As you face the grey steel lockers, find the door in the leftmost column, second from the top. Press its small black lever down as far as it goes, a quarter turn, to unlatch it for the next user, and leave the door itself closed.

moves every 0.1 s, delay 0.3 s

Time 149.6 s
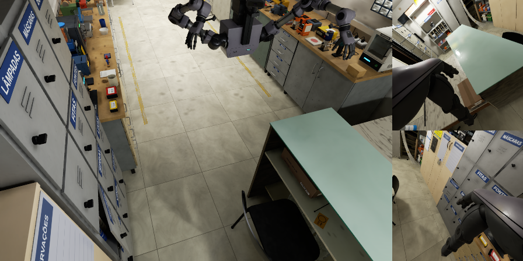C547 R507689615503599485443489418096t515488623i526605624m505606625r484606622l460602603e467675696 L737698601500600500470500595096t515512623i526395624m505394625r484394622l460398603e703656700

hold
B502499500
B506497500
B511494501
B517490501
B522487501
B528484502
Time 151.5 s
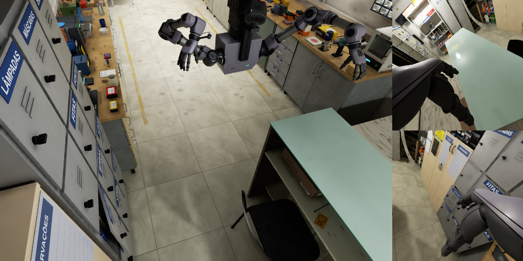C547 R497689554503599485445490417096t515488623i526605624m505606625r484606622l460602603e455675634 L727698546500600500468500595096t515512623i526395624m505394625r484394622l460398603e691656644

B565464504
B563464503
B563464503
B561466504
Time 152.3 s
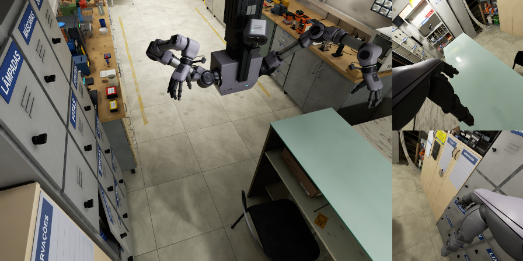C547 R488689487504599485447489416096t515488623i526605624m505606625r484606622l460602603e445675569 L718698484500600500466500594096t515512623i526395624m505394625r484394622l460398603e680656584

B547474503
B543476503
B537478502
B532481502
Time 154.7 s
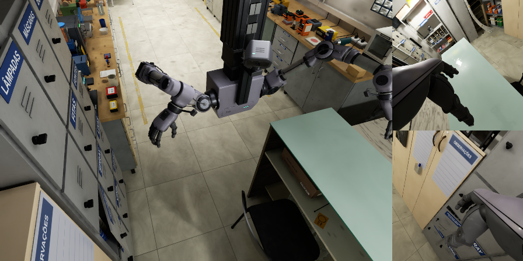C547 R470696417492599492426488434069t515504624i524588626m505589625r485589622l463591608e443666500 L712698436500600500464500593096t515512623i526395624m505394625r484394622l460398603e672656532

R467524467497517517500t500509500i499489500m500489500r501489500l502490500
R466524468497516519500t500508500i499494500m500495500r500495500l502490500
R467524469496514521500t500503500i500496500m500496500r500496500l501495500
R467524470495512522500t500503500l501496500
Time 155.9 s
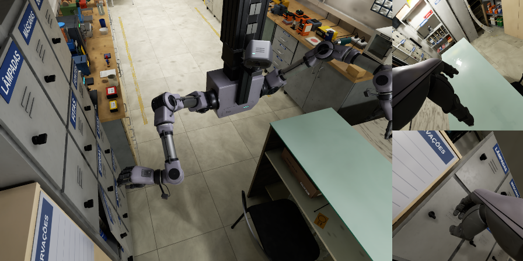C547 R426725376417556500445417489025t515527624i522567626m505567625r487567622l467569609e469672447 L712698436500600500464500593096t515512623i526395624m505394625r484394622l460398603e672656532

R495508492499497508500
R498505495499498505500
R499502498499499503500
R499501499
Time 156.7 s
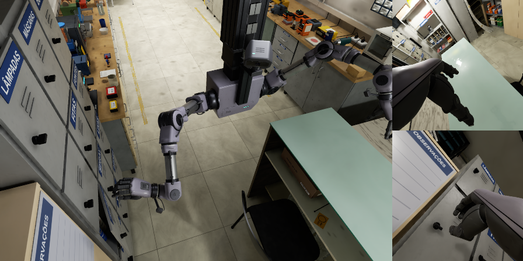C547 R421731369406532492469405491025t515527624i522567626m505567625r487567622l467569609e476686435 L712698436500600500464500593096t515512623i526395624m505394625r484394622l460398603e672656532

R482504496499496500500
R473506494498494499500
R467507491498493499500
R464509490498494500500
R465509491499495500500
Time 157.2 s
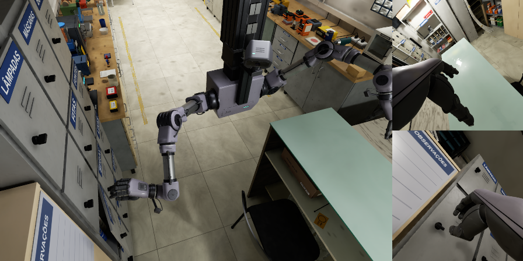C547 R417732368406532489469405490025t515527624i522567626m505567625r487567622l467569609e473687435 L712698436500600500464500593096t515512623i526395624m505394625r484394622l460398603e672656532

R470509492499496499500
R477507494499497500500t500501500i500497499m500499500r500498500l500498500
R484505496i500498499m500501500r500496500l501496500
R490503498t500509499i500495499m500498500r501494500l501494500
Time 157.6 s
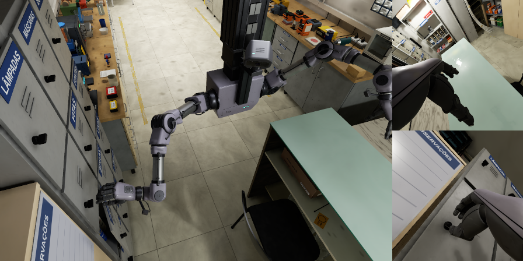C547 R402735363407532481469405490025t515527624i522567626m505567625r487567622l467569609e467693437 L712698436500600500464500593096t515512623i526395624m505394625r484394622l460398603e672656532

R495502499t500501500i500500501m500499500r500499500l500499500
Rt500502500i500497500m500496500r500497500l500498500
R500500500t500502500i500496500m500496500r500495500l501495500
Rt500503500i499495500m500496500l501495500
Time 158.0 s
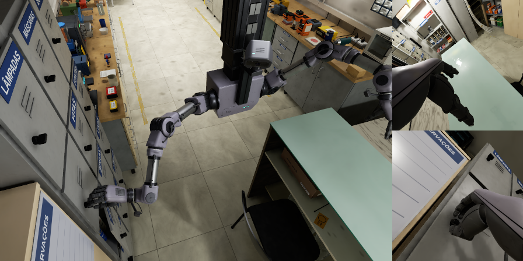C547 R395738361408532478470405490022t515529624i522565625m505567625r488564622l468565609e465697436 L712698436500600500464500593096t515512623i526395624m505394625r484394622l460398603e672656532

Rt500503500i500496500m500496500r501494500l501495500
Rt500503500i500495500m500496500r501494500l501495500
Rt500503500i500495500m500496500r501494500l501495500
Rt500499500i500500499m500495500r500500499l501495500
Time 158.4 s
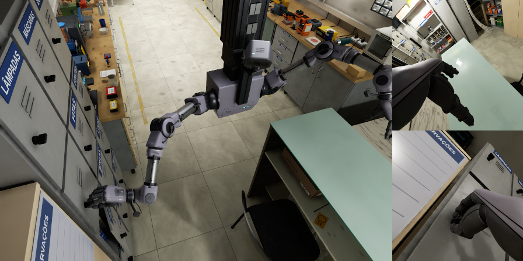C547 R394738361408532478469405490014t515533624i522560625m505562625r488559622l469560609e465697436 L712698436500600500464500593096t515512623i526395624m505394625r484394622l460398603e672656532

Ri500501499m500495500
Rt500503499i500497499m500499500r500497499
Rt502520494i499488497m500496498r500497499
Rt504533485i498481493m500492495r500496498
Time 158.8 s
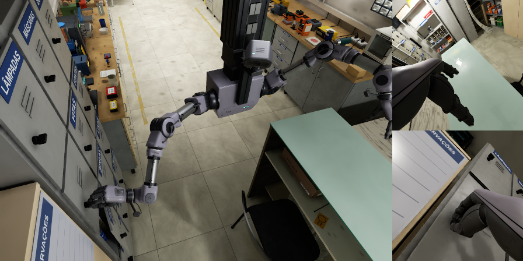C547 R394737361408532478470405490009t515533624i521558626m505558625r489555623l470555609e465697436 L712698436500600500464500593096t515512623i526395624m505394625r484394622l460398603e672656532

Rt505539479i498478490m500489494r501493497
R500501500499500499500i498478489r500494497
R500500500495500498500i498477489m500488494l500499500
R500500501490500496500
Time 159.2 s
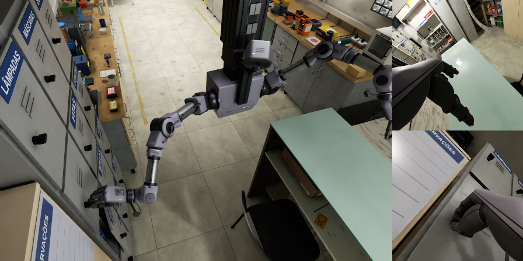C547 R394738361408532478470405490006t515535624i521557625m505557625r489555622l471553609e465697436 L712698436500600500464500593096t515512623i526395624m505394625r484394622l460398603e672656532

R499499502482500493500
R499498502475500491500
R499498503469500489500t509540478i499482491m500489494r501493497
R499498504464500487500
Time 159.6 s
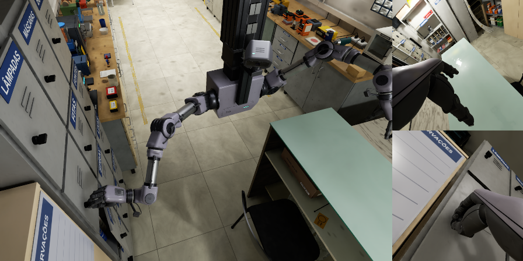C547 R394738361408532476469405494005t514536624i521556625m505557625r488556621l471552609e466698435 L712698436500600500464500593096t515512623i526395624m505394625r484394622l460398603e672656532

R498499505461500486500
R498499505460500486500
R498500505461499487500
R498501505461499487500
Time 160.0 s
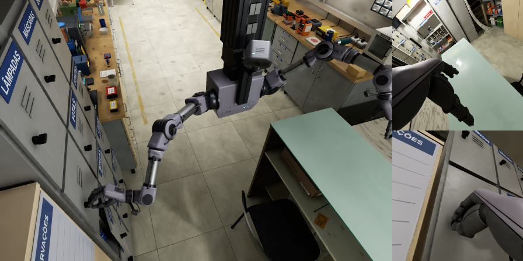C547 R394736361412531464457415530006t512534624i521553624m505557625r488559622l471552609e468698434 L712698436500600500464500593096t515512623i526395624m505394625r484394622l460398603e672656532

R498502504461499486500
R499502504460499486500
R499503503462499486500t511540478m500488495r501492497
R499504503462499487500
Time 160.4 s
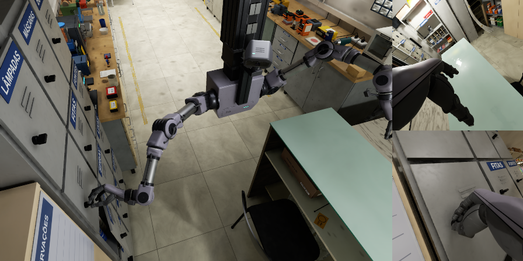C547 R394735363418519446444459572006t512534624i521553624m505558625r488559622l471552609e468697435 L712698436500600500464500593096t515512623i526395624m505394625r484394622l460398603e672656532

R499504502467499489500
R500503501473498491500
R500503499481498493500
R500502498487498496500t513542478i499487494r501490496
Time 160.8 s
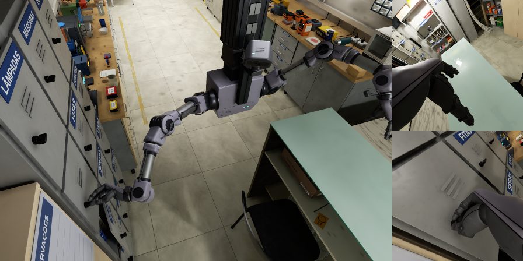C547 R393735365420502441441513580006t513535624i521553624m505558625r488559622l471552609e465694437 L712698436500600500464500593096t515512623i526395624m505394625r484394622l460398603e672656532

R500502498
R500502498496498499500t515543477i499490496r501489496
hold
Rt516544476i499491496r501490496
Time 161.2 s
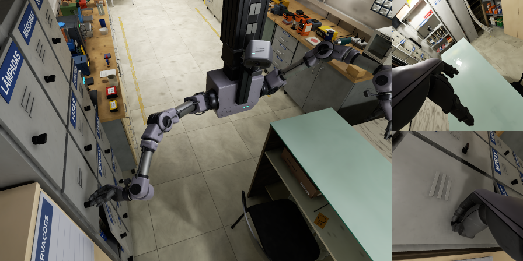C547 R393735366419492441444540573006t510532624i521549623m505559625r488563622l471552609e462693440 L712698436500600500464500593096t515512623i526395624m505394625r484394622l460398603e672656532

R501501497499498499500t513535485i499493496m500491496r500492497
R501501497502498500500t505513497i500498499m500497499r500497499
R501501497506498501500t500499500i500500499m500500499r500500501
R501500496510499503500i500500499m500501500r500501500l500501500
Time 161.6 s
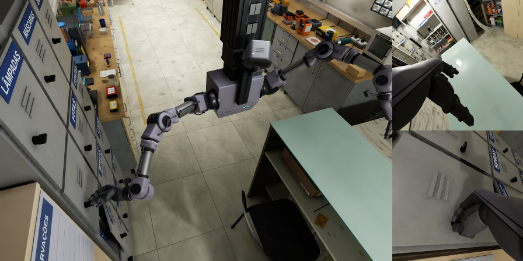C547 R393735366419492441444541572007t511532624i521549623m505559626r488563621l471552609e462693440 L712698436500600500464500593096t515512623i526395624m505394625r484394622l460398603e672656532

R501499496513499504500t499499500i500500499r500501500l500502500
R501499496515499505500t499499500i500499500m500501500r500501500
R501499496515499505500t500497500i500501500m500503500r500503500l499504500
R502498498512499504500t501495500i501507501m500507500r499506500l499505500
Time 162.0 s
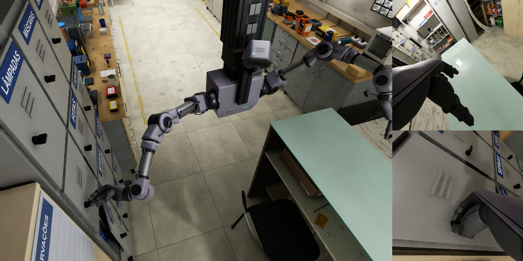C547 R393735365420496441442530576010t511531625i521552624m505560625r488564622l471552609e463693439 L712698436500600500464500593096t515512623i526395624m505394625r484394622l460398603e672656532

R505498500508499503500t503494500i501512500m500509500r499509500l497513500
R513498508t503493500i502517500m500510500r499510500
R523499516t503492500i501515500m500510500r499510500l497514500
R531499524501500500500t502491500i501511501m500511500r499510500l498511500
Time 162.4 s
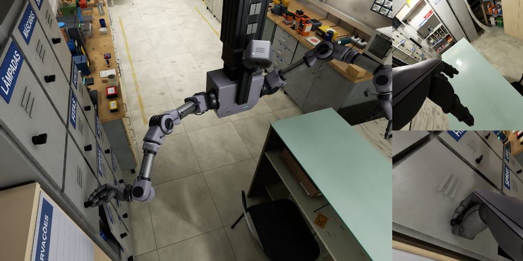C547 R394735365420503440441512579019t511527625i521559625m505565625r487569622l470557609e465694438 L712698436500600500464500593096t515512623i526395624m505394625r484394622l460398603e672656532

R536498528t501490500i501509501m500511500r499511500l497514500
R537498529t501492500i501507501l498510500
R532498525i500504500m500503500r500504500
R523498518r500499500
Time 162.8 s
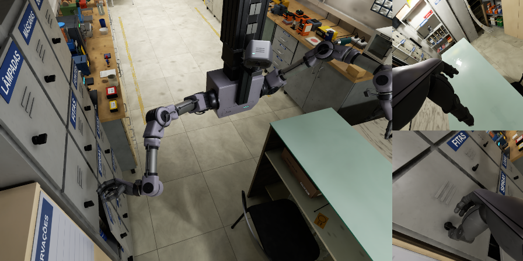C547 R405735373420504440440510579045t515518625i523576625m505578625r486582622l466574610e461688443 L712698436500600500464500593096t515512623i526395624m505394625r484394622l460398603e672656532

R515499511m500499500l500501500
R507499505r500497500
hold
Rr500497500
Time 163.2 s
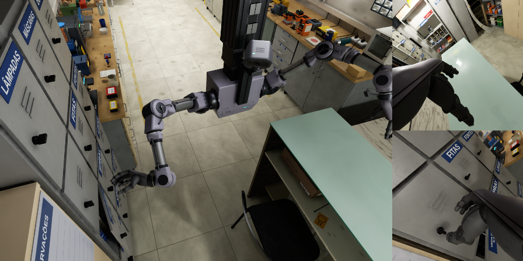C547 R416734382421504439440510579056t515511625i524582626m505583625r486587622l465582610e457684449 L712698436500600500464500593096t515512623i526395624m505394625r484394622l460398603e672656532

hold
hold
hold
hold
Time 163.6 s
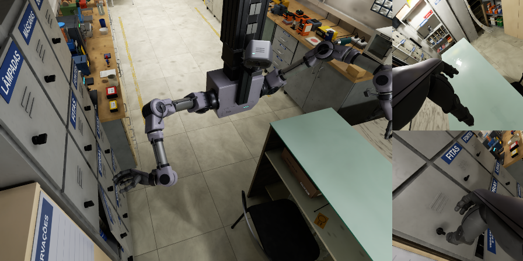C547 R418734383420504440440510580056t515511625i524582626m505582625r486584622l464583610e457683449 L712698436500600500464500593096t515512623i526395624m505394625r484394622l460398603e672656532

hold
hold
hold
hold
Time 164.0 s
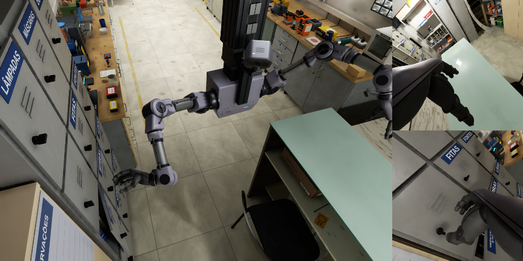C547 R418734383420504440440510580056t515511625i524582626m505582625r486583622l464583610e457683449 L712698436500600500464500593096t515512623i526395624m505394625r484394622l460398603e672656532

hold
hold
hold
hold
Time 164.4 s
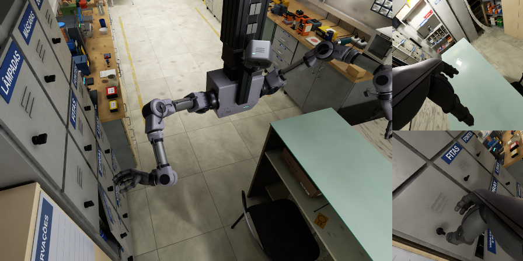C547 R418734383420504440440510580056t515511625i524582626m505582625r486583622l464583610e457683449 L712698436500600500464500593096t515512623i526395624m505394625r484394622l460398603e672656532

done
